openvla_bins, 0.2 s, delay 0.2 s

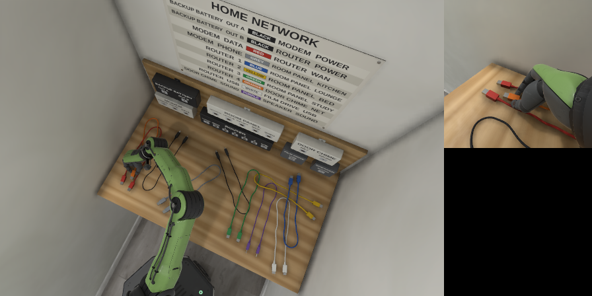R -378 100 1282, -13 65 74, -95 -29 8, 4, tips 15 34 124, 16 60 125, 7 45 64, -10 42 57. Base. Camera 2063, -1 -31 -95

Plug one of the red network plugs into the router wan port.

128 128 128 128 128 128 34 128 127 128 128 129 128 128 128 128 128 128 129 128 128 128
